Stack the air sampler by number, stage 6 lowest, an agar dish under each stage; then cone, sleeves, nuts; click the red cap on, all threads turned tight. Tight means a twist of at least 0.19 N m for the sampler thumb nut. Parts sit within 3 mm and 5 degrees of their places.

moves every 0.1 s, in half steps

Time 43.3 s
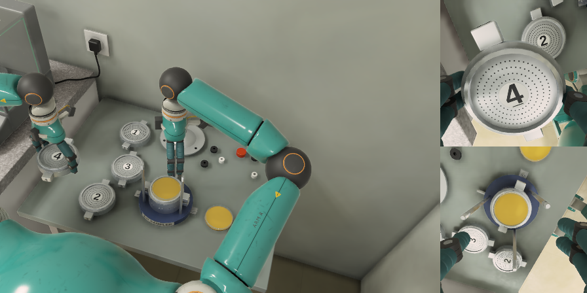C546 R493687410500600500519500402096t500443646i512556647m488556647e555644370 L419697410500600501586500449096t500557646i512444647m488444647e346643391

R576544482498498499500 L592446504500446500500e583458555
R576560482 L601462504500440500500e593460553
R570566481 L607478502500436500500e600462547
R567566482 L608490503500436500500e603464540
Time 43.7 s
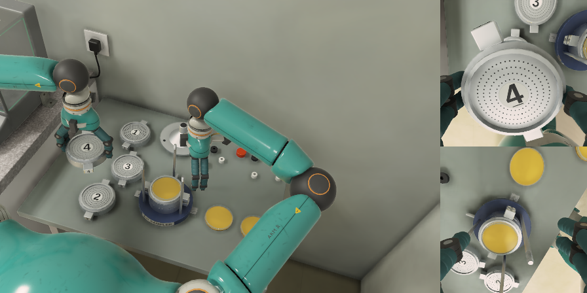C546 R509698406500600500520500402096t500443646i512556647m488556647e569650362 L440688411500600500599500489096t500557646i512444647m488444647e366634402

R567570482500498500500 L610496504500434500500e606468532
R565572483 L610500504501434498500e606472523
R558576484 L610502504501434498500e605476514
R551580488 L608500503501434498500
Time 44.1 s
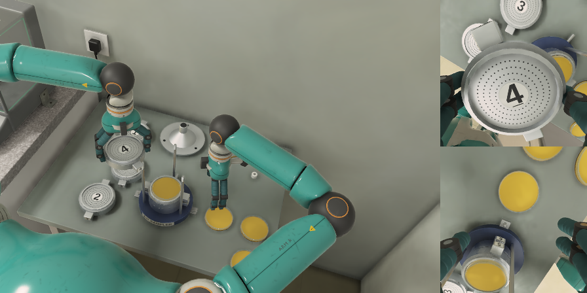C546 R523713403500600500521500402096t500443646i512556647m488556647e579658353 L464688412500600500593500537096t500557646i512444647m488444647e389628408

R542582490 L604502503501438498500
R530576492e517530481 L599504503501440498500
R516562494e509520491 L582506504500450500500
R505542498 L554506502502468501500
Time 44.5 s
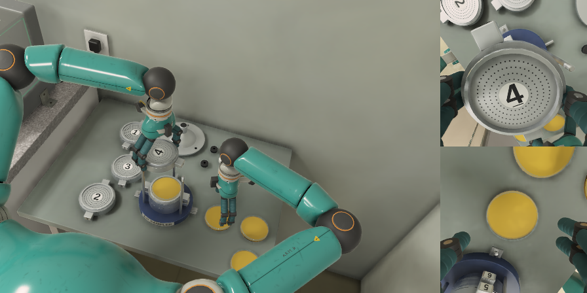C546 R530729401500600500521500402096t500443646i512556647m488556647e583664349 L485689413500600500569500573096t500557646i512444647m488444647e410626407

R500524500 L529506500501484498500
R500510500 L509502500501494498500
hold
hold
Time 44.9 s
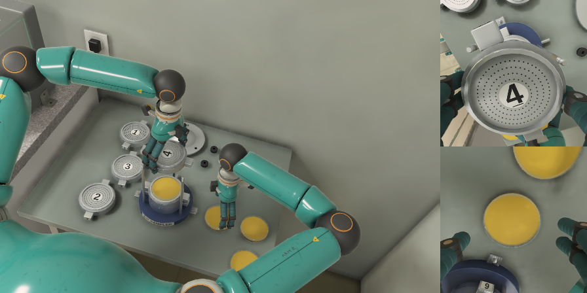C546 R530733401500600500521500402096t500443646i512556647m488556647e583666349 L488690413500600501563499578096t500557646i512444647m488444647e414626407

hold
R500502500 L500510500
R500504500 L500524500
R499510502 L500546500
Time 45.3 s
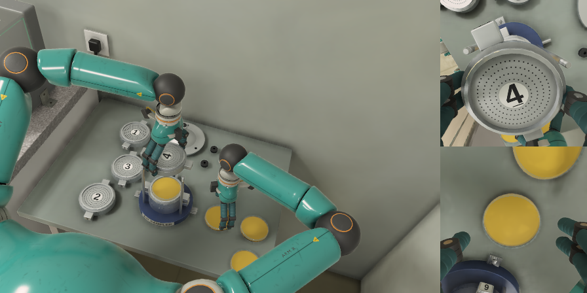C546 R530733401500600500521500402096t500443646i512556647m488556647e583666349 L488693413500600501563499577096t500557646i512444647m488444647e414627408

R499516502 L502566501
R499522502502498501500 L500584500
R499526502 L500592500
R498530499 L500590500e516532514
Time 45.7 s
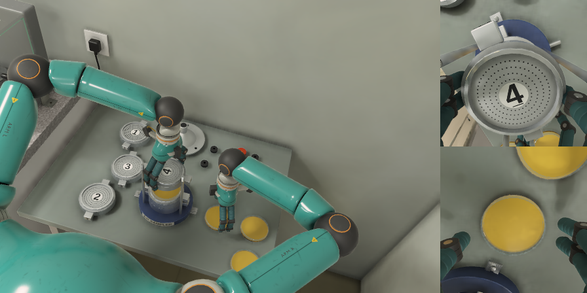C546 R530738401499600500521501402096t500443646i512556647m488556647e583668350 L489711413500600501563499577096t500557646i512444647m488444647e416634411

R498528499 L500582500
R500524500 L500564500
R500518500 L500544500
R500512500 L500530500
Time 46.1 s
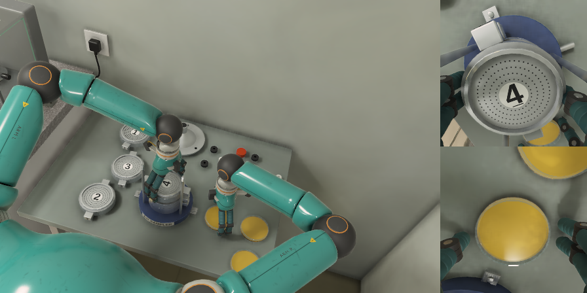C546 R529743401499600500521500402096t500443646i512556647m488556647e583671350 L489724413500600501563499577096t500557646i512444647m488444647e418639414

R500508500 L500518500
L500510500
hold
hold
Rt500509500i500493500m500493500 Lt500482501i500515501m500515501
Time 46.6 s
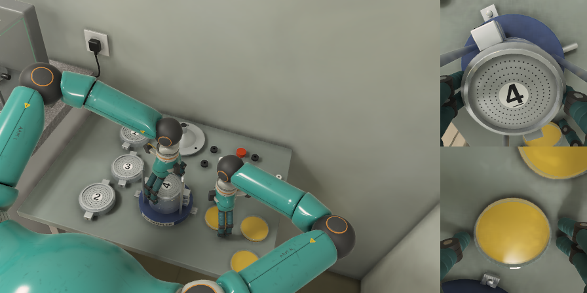C546 R529744401499600500521501402096t500443646i512556647m488556647e583672350 L489726413500600501563499577096t500557646i512444647m488444647e419641414

Rt500513500i500489500m500489500 Lt500500501i500500501m500500501
Ri500489500m500489500 Lt500501500i500499500m500499500
Ri500496500m500496500 Lt500502500i500498500m500498500
Rt500496500i500500499m500499500 Lt500503500i500497500m500497500
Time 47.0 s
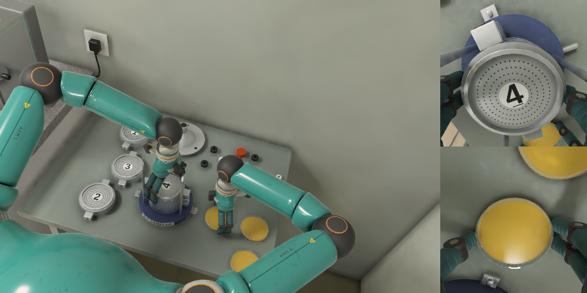C546 R529744401499600500521501402080t500451646i512548647m488548647e583672350 L489726413500600501563499577102t500560646i512441647m488442647e419641414

Rt500501500i500497500m500497500 Lt500508500i500492500m500492500
Rt500505500i500495500m500494500 Li500493500m500494500
Rm500495500 Lt500503500i500497500
Rt500510500i500492500m500492500
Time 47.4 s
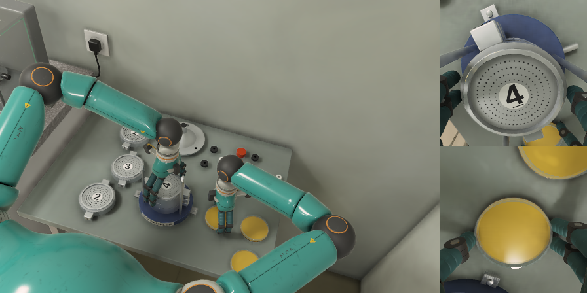C546 R529744401499600501521501402079t500450646i512547647m488547647e583672350 L489726413500600501563499577115t500567646i512435647m488435647e419641414

hold
R500496500 L500492500
R500490500 L500478500
R500480500 L500454500
R500468500 L500426500
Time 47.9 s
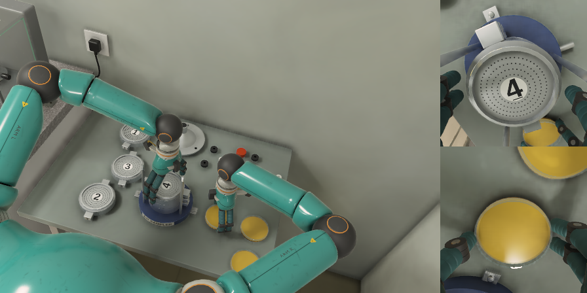C546 R529742401499600501521501402079t500450646i512547647m488547647e583671350 L489721413500600501563499577115t500567646i512435647m488435647e418639413

R500454500e499472497 L500404500
R498442499e500468496 L500392500
R498434499e497464497 L496390505500504500500
R496430500 L487392509500514500500
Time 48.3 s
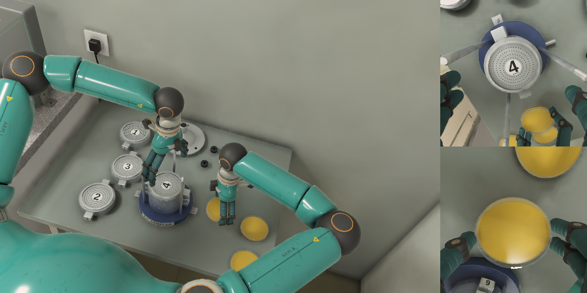C546 R529730401499600501521501402079t500450646i512547647m488547647e583664349 L488699413500600501564499577115t500567646i512435647m488435647e414629409

R495428502 L476408520500530500500
R492430503 L462436531500546500500
R491428505 L454466539500554500500
R488428503 L451488541499558502500e457512509
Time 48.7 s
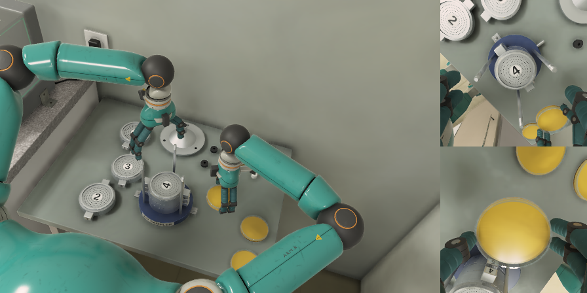C546 R528714402499600501521501402079t500450646i512547647m488547647e582658349 L481684419501600501584499554115t500567646i512435647m488435647e406627409

R485430504 L451498541499558502500e459514508
R480430504 L453502540500558500500
R475432506 L453502540500560500500
R470434508e474464519 L451500540500560500500
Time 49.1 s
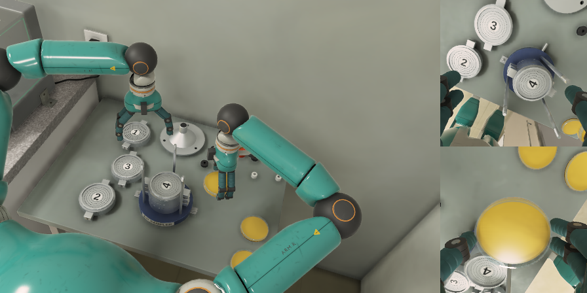C546 R524699403499600501521501402079t500450646i512547647m488547647e578652352 L470684428501600500599499514115t500567646i512435647m488435647e397631411

R463442510 L451504541502558501500
R453450512500502500500 L451508540502558501500
R443462514 L453526540500558500500
R437476518 L456556539500556500500e465530509
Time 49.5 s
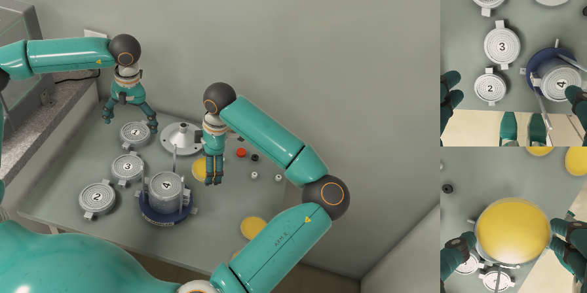C546 R514689405500600501521501402079t500450646i512547647m488547647e571646358 L460687436501600500596500471115t500567646i512435647m488435647e389637412

R432488520 L464582532500546500500
R430494519500502500500 L476600520502530501500
R431498517 L487610509500516500500
R433498518e447492535 L497612503500506500500
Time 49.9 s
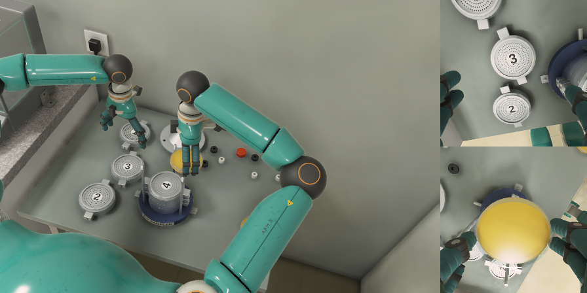C546 R499687409500600500520500402079t500450646i512546647m488547647e560644367 L454707441500600500586500449115t500567646i512435647m488435647e384646415

R442504516e455490526 L500608500
R453510512 L501602498
R468512508 L502584501
R482514505499502502500 L502560501
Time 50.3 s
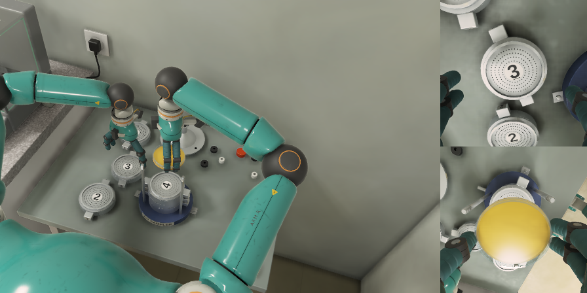C546 R489688412500600500520500402079t500450646i512546647m488547647e551643372 L454728441500600500586500448115t500567646i512435647m488435647e384655418

R495510502 L500530500
L500512500
hold
R500500500
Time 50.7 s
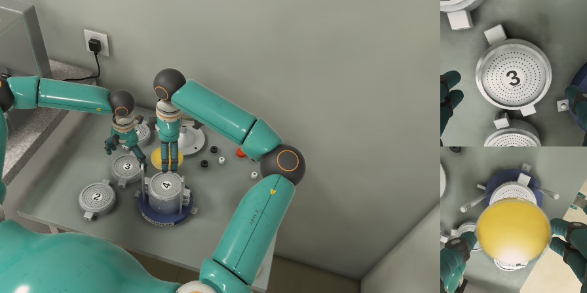C546 R488690412499600500519500402079t500450646i512546647m488547647e551644373 L454733441500600500586500448115t500567646i512435647m488435647e385657418

hold
R500506500 L500500500
R500518500 L500506500
R500540500503500499500 L498514499
R500566500 L498524499500502500500
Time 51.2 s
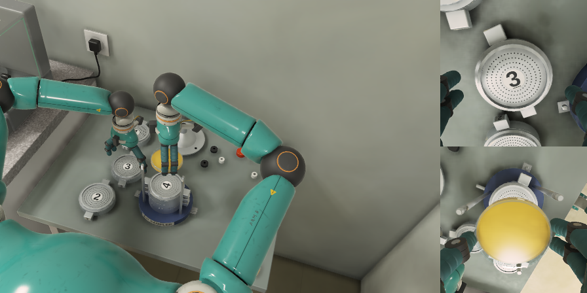C546 R488694412499600501519501402079t500450646i512546647m488547647e552646373 L454734441500600501586500448115t500567646i512435647m488435647e385658419

R499586502e513538506 L500530500e505506502
R499596502e510540507 L500530500
R500586500 L500524500
R501568498 L500524500
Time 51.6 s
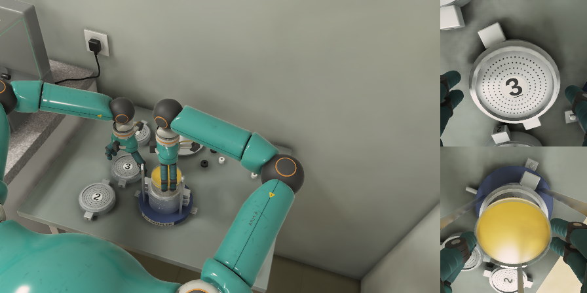C546 R488713412499600501519501402079t500450646i512546647m488547647e554655375 L454740441500600500585500448115t500567646i512435647m488435647e385660419

R500546500 L502520501
R500532500 L500516500
R500518500 L500510500
hold
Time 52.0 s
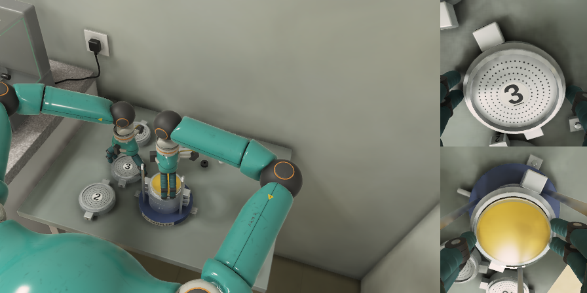C546 R488720412499600501519501402079t500450646i512546647m488547647e554659376 L454743441500600501585500447115t500567646i512435647m488435647e386662420

hold
hold
R502502501t500505500i500496500m500496500 Lt500492500i500507500m500507500
Rt500501500i500500501m500500501 Lt500488500i500511500m500511500
Rt500498500i500502500m500502500 Li500511499m500511499
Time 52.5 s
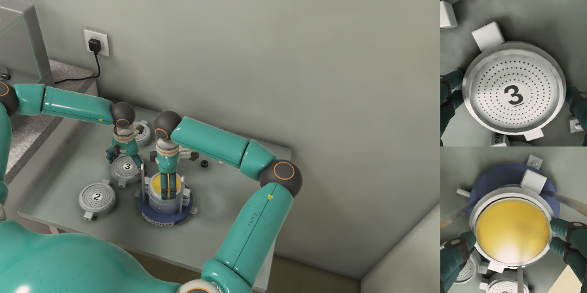C546 R488720412499600501519501402080t500450646i512547647m488547647e554659376 L454744441500600501585500447102t500560646i512441647m488441647e386662420

R500502500t500497500i500503500m500503500 Lt500499500i500511500m500505500
Rt500496500i500504500m500504500 Lt500492502i500506501m500507501
Rt500493500i500508500m500508500 Lt500476502i500515502m500516502
Rt500494500 Lt500463499i500523501m500524501
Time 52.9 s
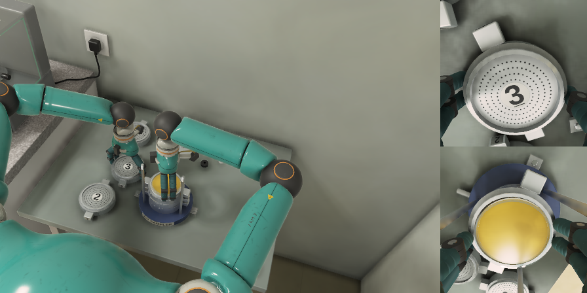C546 R488721412499600501519501402090t500445646i512552647m488552647e554660376 L454744441500600500585500447098t500559647i512444647m488444647e386662420

Rt500497500 Lt500466498i500525500m500525500
Lt500464496i500529498m500530498
Rt500501500
R500492500 L500494500i500530499
R500480500 L500482500
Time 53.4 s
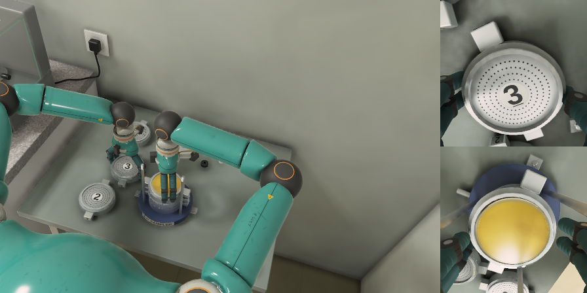C546 R488720412499600501519501402096t500443646i512556647m488556647e554659376 L454743441500600500585500448096t500557646i512444647m488444647e386662420

R500456500 L501460498
R500430500 L501436498
R500408500e493450492 L503414497502498501500
R498398499e490444489 L504402495499494502500e496474494
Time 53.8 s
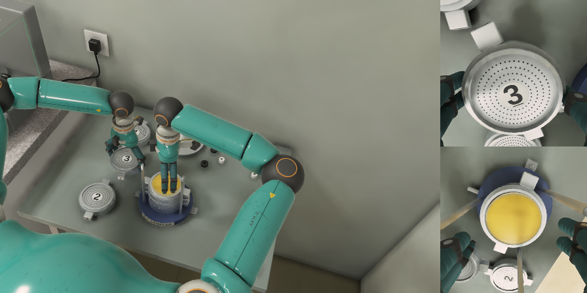C546 R488707412499600501519501402096t500443646i512556647m488556647e554652374 L454731441500600501585501448096t500557646i512444647m488444647e384656418

R505396498 L508398493500490500500
R520402494500502500500e499476493 L510400492500486500500e509440484
R545432487500508500500e524468471 L519400487500480500500e516430483
R574486481500516500500e555482457 L527400479500472500500e522444486
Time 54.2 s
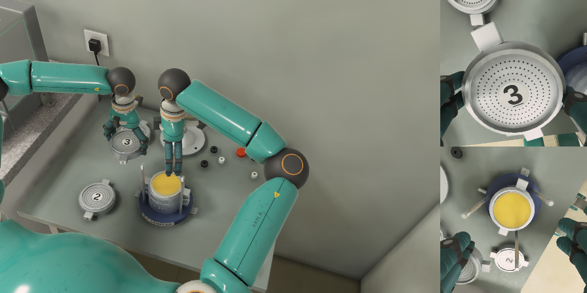C546 R493687411499600501516501401096t500443646i512556647m488556647e555644371 L457709439500600501591500457096t500557646i512444647m488444647e386646415

R587530478500518500500e572508451 L532410473499462502500e527456488
R589560478498516499500e573532454 L536424468499454502500e534460489
R586566479498516499500e568534452 L542436466500450500500e536460488
R582566478500516500500e562534449 L543452462500448500500
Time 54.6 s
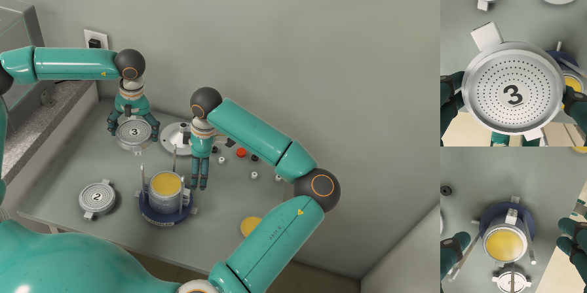C546 R511697406500600501504501400096t500443646i512556647m488556647e570648360 L465692433500600501599500488096t500557646i512444647m488444647e392637413

R582566478500516500500e557532447 L543468462500446500500
R582566478498516499500e554532443 L544482465500446500500
R584564479500516500500e549528441 L544490465501446498500
R584566479500516500500e543522438 L542498464500448500500
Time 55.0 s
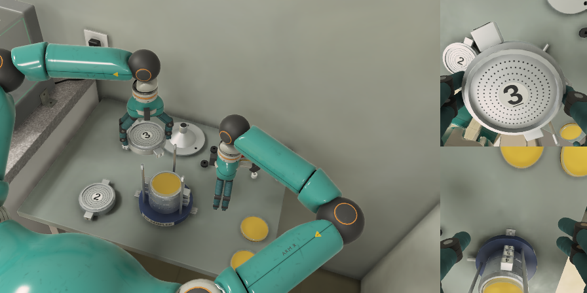C546 R529711402500600501492501400096t500443646i512556647m488556647e582655348 L474687425500600501596500528096t500557646i512444647m488444647e401631411

R582566478500516500500 L543502462500448500500
R582566478498516499500 L543508462500446500500
R582562480498516499500 L542506466501448498500
R576558482500516500500 L538506469501452498500
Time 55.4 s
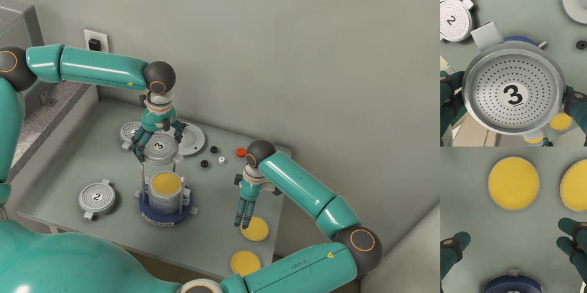C546 R547725397500600500480500402096t500443646i512556647m488556647e589660336 L483688417500600502578499562096t500557646i512444647m488444647e409628409

R560548483500512500500 L529506474500462500500
R540532489500508500500 L522504481498474499500
R522518495 L510502492498486499500
hold
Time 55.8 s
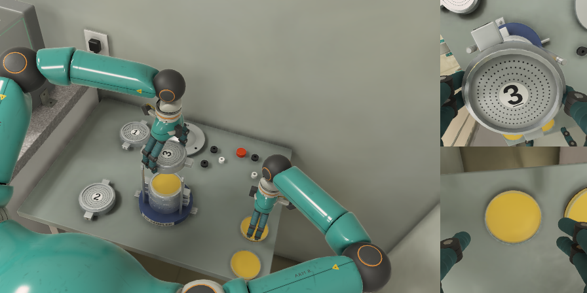C546 R557732395499600500473500404096t500443646i512556647m488556647e592662329 L488689413500600501564499577096t500557646i512444647m488444647e414627408

L500500500
R500500500
hold
R500502500 L500506500
R500504500 L500518500
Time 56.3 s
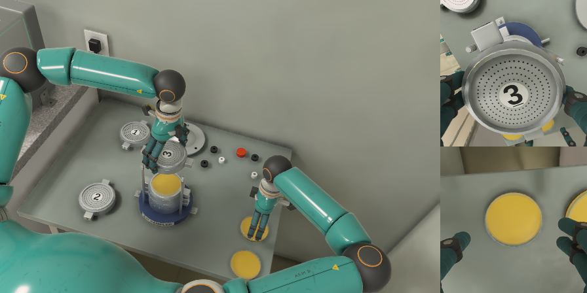C546 R557733394499600500474500404096t500443646i512556647m488556647e592662329 L488690413500600501564499577096t500557646i512444647m488444647e414627408

R500512500 L500540500
R500520500 L500566500502500501500
R498528499500502500500 L499586502e509526513
R498532499 L499594502
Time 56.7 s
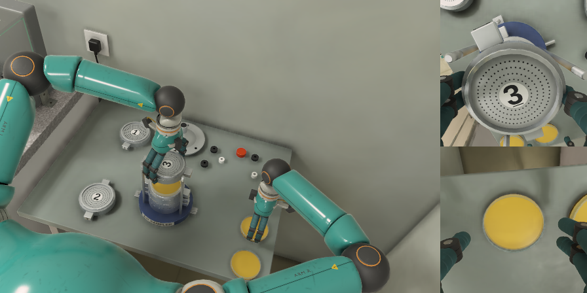C546 R557737394500600500473500404096t500443646i512556647m488556647e592664330 L488703413499600502564499577096t500557646i512444647m488444647e415632410

R499532497e501506503 L500586500
R500528500 L500566500
R500522500 L498546499
R500514500 L500528500500500500500
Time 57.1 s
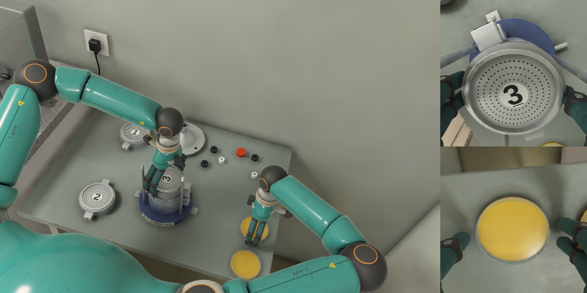C546 R557743394499600500473500404096t500443646i512556647m488556647e592665331 L488718413499600502564499577096t500557646i512444647m488444647e417638413

R500508500 L500518500
hold
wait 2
Rt500508500i500493500m500493500 L500502500t500482501i500515501m500515501
Rt500512500i500489500m500489500 Lt500500501i500500501m500500501
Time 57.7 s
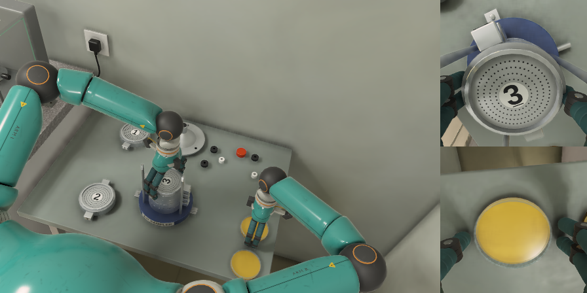C546 R557744394499600500473500404093t500445646i512555647m488555647e592666331 L488720413499600502564499577097t500558646i512444647m488444647e417639414

Ri500489500m500489500 Lt500501500i500499500m500499500
Rt500506500i500496500m500496500 Lt500502500i500498500m500498500
Rt500496500i500499500m500500499 Lt500503500i500497500m500497500
Rt500499500i500497500m500498500 Lt500508500i500492500m500492500
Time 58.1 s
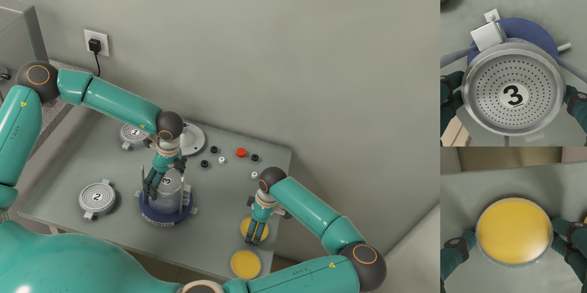C546 R557744394499600500473500404081t500450646i512548647m488549647e592666331 L488721413499600502564499577103t500561646i512441647m488441647e418639414

Rt500504500i500495500m500495500 Lm500493500
Ri500494500m500494500 Lt500503500i500496500m500496500
Rt500510500i500491500m500491500
hold
R500496500 L500492500
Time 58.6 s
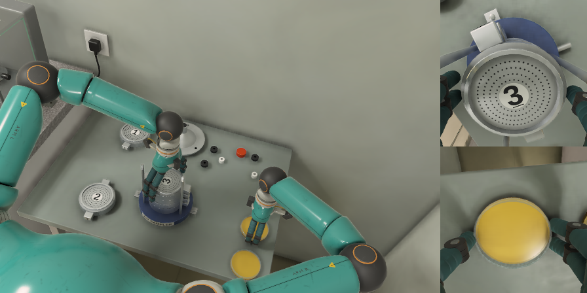C546 R557744394500600500473500404079t500450646i512546647m488546647e592666331 L488721413499600502564499577115t500567646i512434647m488435647e418639414

R500486500t500510500 L500478500
R500468500 L498454499
R498448499 L496428498500502500500e487462485
R496428500 L494406499500506500500
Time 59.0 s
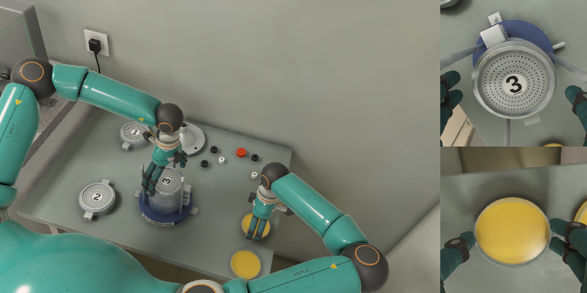C546 R557737394500600500473500404079t500450646i512546647m488546647e592663330 L488711413499600502564499577115t500567646i512434647m488435647e416635412

R493414501500498500500 L487394499500512500500
R488412501 L475396497500520500500
R483410503500496500500 L463394499500530500500
R475412506500496500500 L449410497499542502500
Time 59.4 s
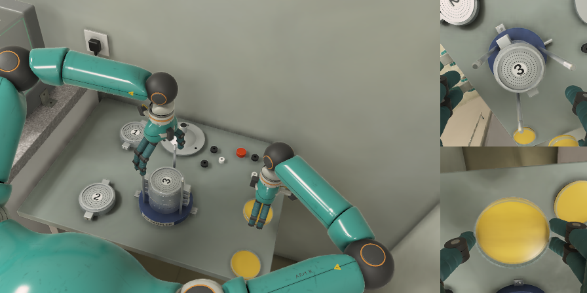C546 R554719395500600500474500403079t500450646i512546647m488546647e591657329 L483688413500600502575499567115t500567646i512434647m488435647e408627408

R468414508500494500500 L436432495499552502500
R460418511500492500500 L429458497500558500500e431494493
R450422513500490500500e480472535 L426480498500562500500
R441430515500488500500e473470545 L427498496499562502500
